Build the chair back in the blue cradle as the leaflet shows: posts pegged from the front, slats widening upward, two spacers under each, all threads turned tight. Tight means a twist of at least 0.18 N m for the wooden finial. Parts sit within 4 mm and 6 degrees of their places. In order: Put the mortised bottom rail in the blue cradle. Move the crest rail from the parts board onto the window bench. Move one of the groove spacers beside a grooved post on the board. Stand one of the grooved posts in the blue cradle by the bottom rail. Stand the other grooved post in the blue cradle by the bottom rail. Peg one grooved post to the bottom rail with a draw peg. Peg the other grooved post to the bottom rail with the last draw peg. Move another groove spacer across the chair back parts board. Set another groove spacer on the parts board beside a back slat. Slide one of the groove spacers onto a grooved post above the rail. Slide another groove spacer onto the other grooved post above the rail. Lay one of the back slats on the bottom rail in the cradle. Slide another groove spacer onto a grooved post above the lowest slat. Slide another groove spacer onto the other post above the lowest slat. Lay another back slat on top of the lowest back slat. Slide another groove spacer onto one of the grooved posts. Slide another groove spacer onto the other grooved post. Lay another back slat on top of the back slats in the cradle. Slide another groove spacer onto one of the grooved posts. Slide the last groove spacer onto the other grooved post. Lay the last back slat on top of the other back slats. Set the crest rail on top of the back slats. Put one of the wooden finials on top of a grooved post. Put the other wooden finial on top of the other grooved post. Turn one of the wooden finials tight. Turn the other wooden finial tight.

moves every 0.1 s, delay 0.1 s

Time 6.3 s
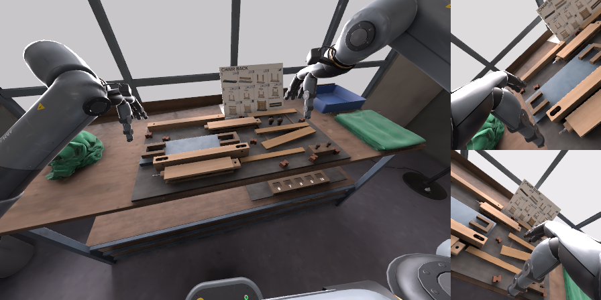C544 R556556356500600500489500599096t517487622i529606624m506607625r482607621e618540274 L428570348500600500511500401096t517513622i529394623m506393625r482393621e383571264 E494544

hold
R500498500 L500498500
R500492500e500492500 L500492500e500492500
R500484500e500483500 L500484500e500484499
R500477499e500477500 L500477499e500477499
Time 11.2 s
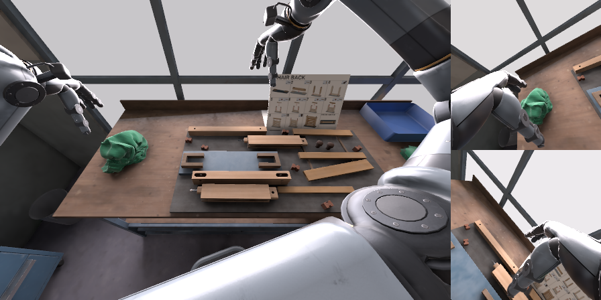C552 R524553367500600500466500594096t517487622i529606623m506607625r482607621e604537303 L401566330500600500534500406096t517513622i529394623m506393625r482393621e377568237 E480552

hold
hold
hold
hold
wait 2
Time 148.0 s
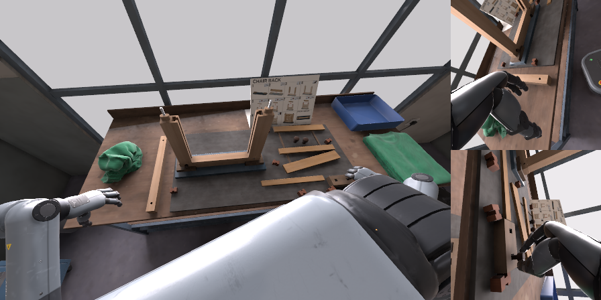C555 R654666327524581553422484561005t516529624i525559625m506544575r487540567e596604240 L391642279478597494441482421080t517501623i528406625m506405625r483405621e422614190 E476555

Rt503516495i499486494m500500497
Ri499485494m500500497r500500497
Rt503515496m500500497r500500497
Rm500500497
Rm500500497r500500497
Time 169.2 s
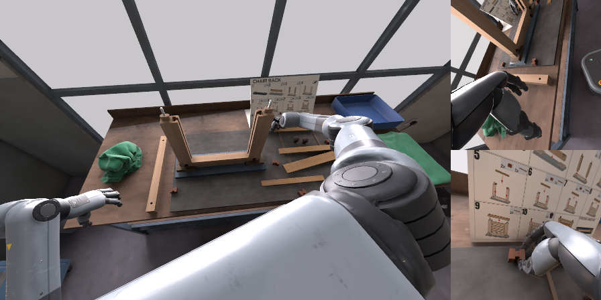C555 R570677411471595504540508591006t515531623i525562624m506545564r486542557e585578316 L391642279478597494441482421080t517501623i528406625m506405625r483405621e422615189 E476555

R500477500
R501479500
R500484499500501501500
R500490494501502505500
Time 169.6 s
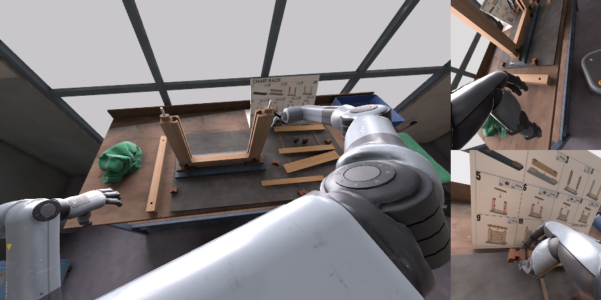C555 R570668411471595504540508591006t515531623i525562624m506545564r486542557e589570317 L391642279478597494441482421080t517501623i528406625m506405625r483405621e422615190 E476555

R500493490501503509500t506517495
R501495482502505514500
R501493478503507518500
R502492475502508519500
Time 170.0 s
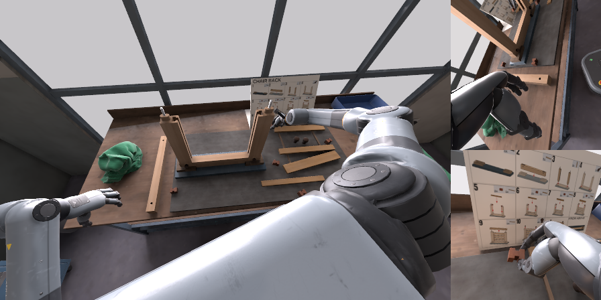C555 R570665405457590509545513589006t517530623i525562624m506545564r486542557e596567312 L391642279478597494441482421080t517501623i528406625m506405625r483405621e422614189 E476555

R502493476502508519500
R501494476501509519500
R500495476501510519500
R500495475500511519500e515523458
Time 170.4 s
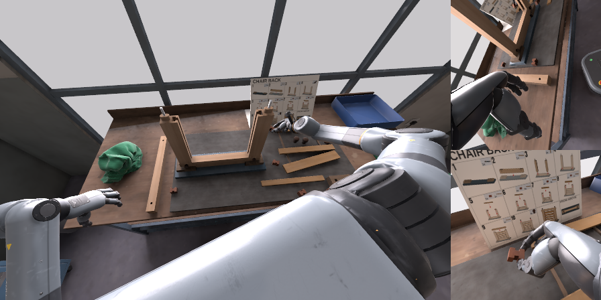C555 R570661396436575518551524583006t517530623i525562624m506545564r486542557e606571298 L391642279478597494441482421080t517501623i528406625m506405625r483405621e422615190 E476555

R502496473499512520500
R503497470498514522500
R502497467497516524500
R501497465496519524500
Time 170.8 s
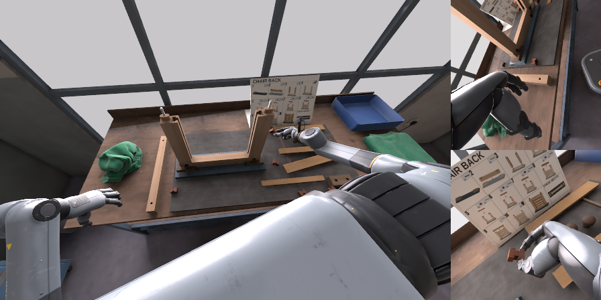C555 R570658385421554530556542572006t517530623i525562624m506545564r486542557e612579280 L391642279478597494441482421080t517501623i528406625m506405625r483405621e421615190 E476555

R500497463494521525500
R500498463492522525500
R500499463491522523500t503518494
R499500463489523521500
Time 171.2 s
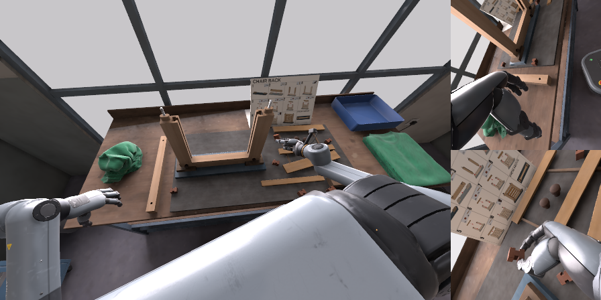C555 R570655370419529551555568548006t517530623i525562624m506545564r486542557e615581262 L391642279478597494441482421080t517501623i528406625m506405625r483405621e422615190 E476555

R498500464488524520500
R497501464486524518500
R496500465484524516500
R496500467483524514500
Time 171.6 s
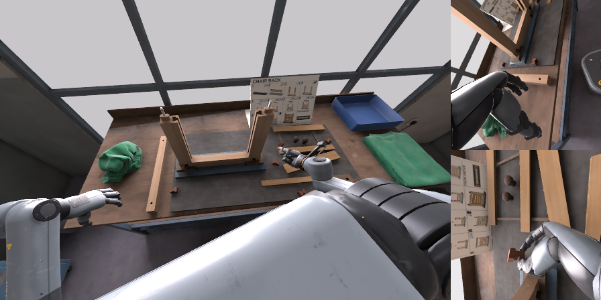C555 R570655355435521573544588514006t516531623i525562624m506545564r486542557e618575252 L391642279478597494441482421080t517501623i528406625m506405625r483405621e422615190 E476555

R495501468481524512500
R494501469480523509500
R493501470479523507500e504469524
R493501472477523505500e501471529
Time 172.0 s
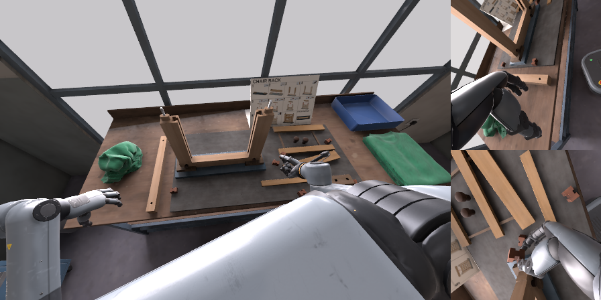C555 R568656342458535584527593475006t516531623i525562624m506545564r486542557e622560256 L391642279478597494441482421080t517501623i528406625m506405625r483405621e422615190 E476555

R492501474476522503500e498473537
R490502476475521501500
R490502478475520499500
R490502481475518496500
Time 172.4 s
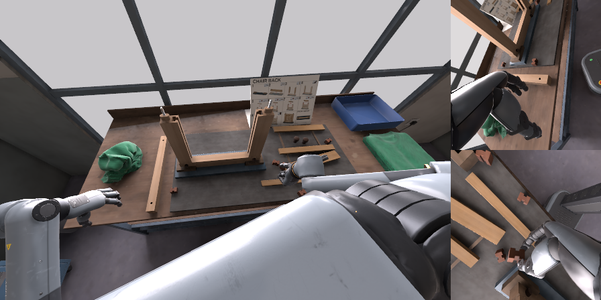C555 R566657329483563576509578438006t516531623i525562624m506545564r486542557e621549270 L391642279478597494441482421080t517501623i528406625m506405625r483405621e422615190 E476555

R490502483476516495500
R489502485477514495500
R487503486477512494500
R486503488477511493500
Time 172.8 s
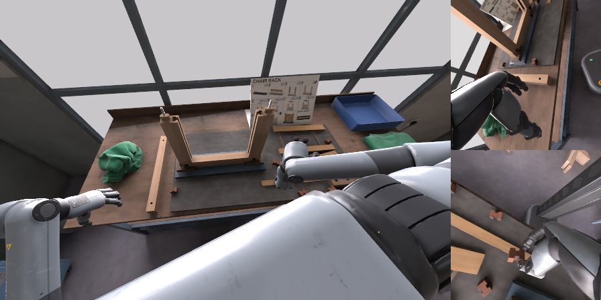C555 R562659320504586552497552414006t516531623i525562624m506545564r486542557e618551281 L391642279478597494441482421080t517501623i528406625m506405625r483405621e422615190 E476555

R484504489477510492500
R481505488477508491500
R476506486478507490500
R468508482483505492500
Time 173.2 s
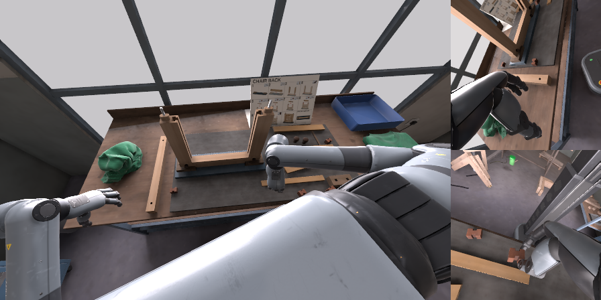C555 R556662313521596519490522403006t516531623i525562624m506545564r486542557e613570286 L391642279478597494441482421080t517501623i528406625m506405625r483405621e422615190 E476555

R461510479488503494500
R458512480494502497500
R459513483498501499500
R470517488
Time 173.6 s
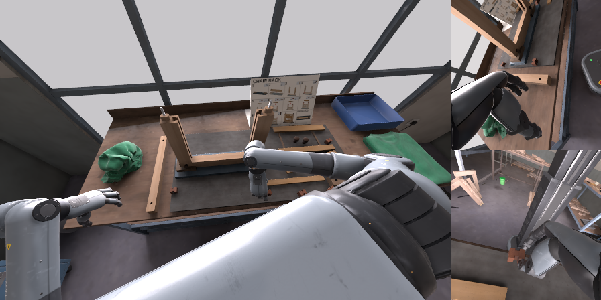C555 R540666304529596503486508401006t516531623i525562624m506545564r486542557e602587292 L391642279478597494441482421080t517501623i528406625m506405625r483405621e422615190 E476555

R482520493
R492519498
R497516500
R500512500
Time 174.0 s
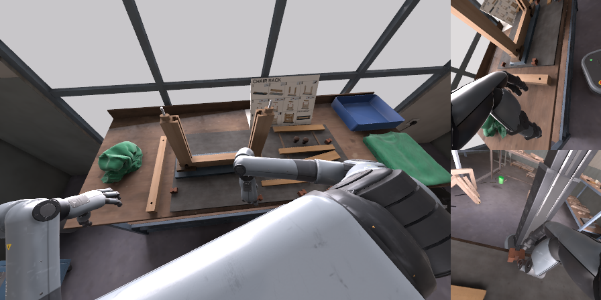C555 R533674302529596503486507401006t516531623i525562624m506545564r486542557e594596293 L391642279478597494441482421080t517501623i528406625m506405625r483405621e422614190 E476555

R500507500
hold
hold
hold
Rt502509498i499491497 L493494497500497500500
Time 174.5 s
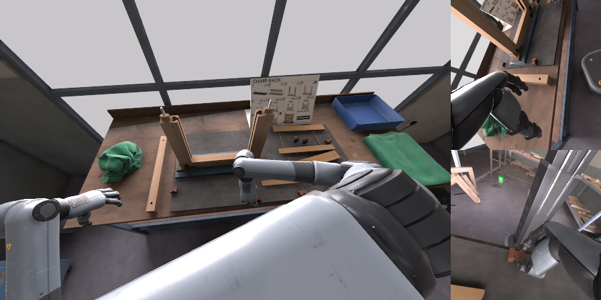C555 R533677302528596503486507401006t516531623i525562624m506545564r486542557e593597292 L391642279478597494441482421080t517501623i528406625m506405625r483405621e422614190 E476555

Rt500499500i500499500 L484487493500494500500
Ri500501500 L474480489500490500500
Rt500499500i500502500 L465476486500486500500
Rt500499500i500502500 L459474483500483500500
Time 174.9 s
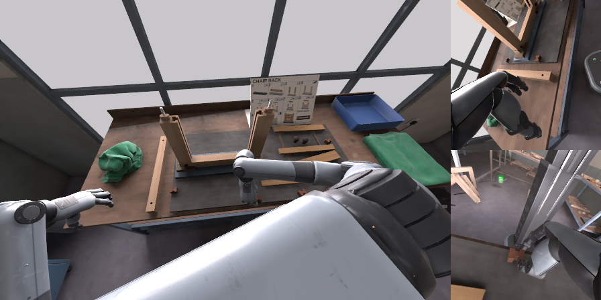C555 R533677302528596503486507401009t516528623i525563625m506545564r486542557e593597292 L385637277479597492448482416080t517501623i528406625m506405625r483405621e420614189 E476555

R500499500t500498500i500502500 L457476482499482500500
R500494500t501494500i501505500m500499504r500499504 L455479481499482500500e487496507
R500487500m500499507r500499505 L454481481499482500500
R500480500m500499508r500499505 L453482480500481501500
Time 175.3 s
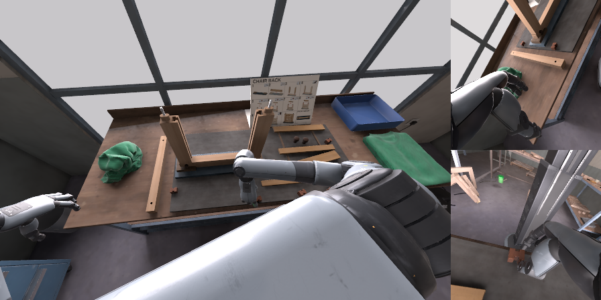C555 R533676302528596503486508401012t516526623i525566625m506544564r487542557e594596293 L367626269482597487471482406080t517501623i528406625m506405625r483405621e415612191 E476555

R500475500m500500506r500499505 L453483480500481501500
R500478499m500500504r500499505 L454484481499482500500
R501482500m500501503 L457484483499483500500
R503482502500501499500 L466486486500486501500
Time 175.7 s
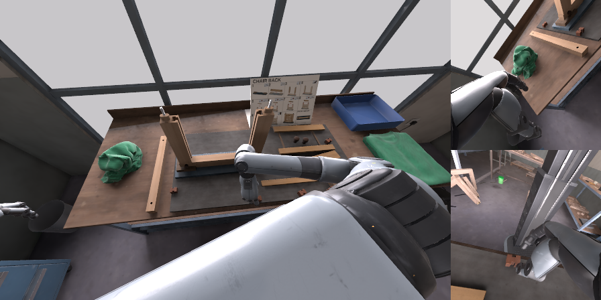C555 R533666302528596504486508401017t517523623i526570625m506543573r487541564e596593294 L347619260487597482498481402080t517501623i528406625m506405625r483405621e408608194 E476555

R505477505500504499500m500500501r500500501 L477490490500490501500
R508466507499506499500e512485499 L489495495
R511456509499508499500e515477501 L497498498
R513451511499509499500e518462508 L500499499500500501500
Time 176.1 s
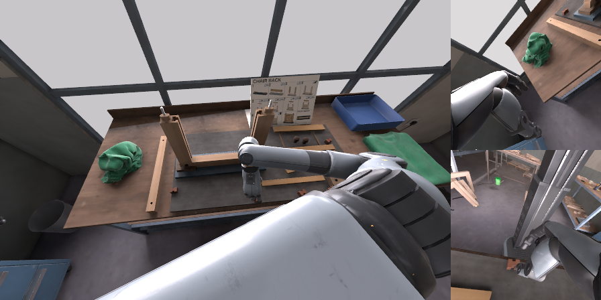C555 R536655303529596502481508402018t517522623i526570625m506544575r487540567e600588294 L336615256490597480513481403080t517501623i528406625m506405625r483405621e403605195 E476555

R515449512499510498500e519455508 L500500500
R516449513499511498500
R517450514499512499500
R520451516499513499500
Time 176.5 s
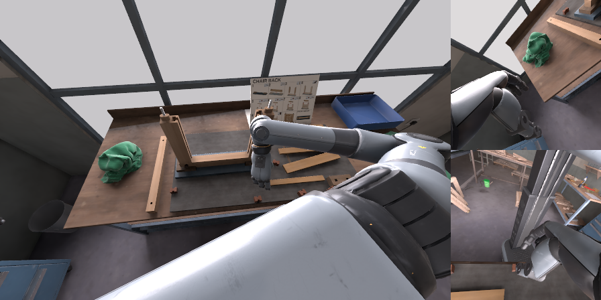C555 R542634308531595498468508406018t517522623i526570625m506544575r487540567e608571296 L336615255489597480513481403080t517501623i528406625m506405625r483405621e403605195 E476555

R523452517499514499500
R526456520499515499500
R530462523499517500500e507461484
R534474527500518500500e509486479
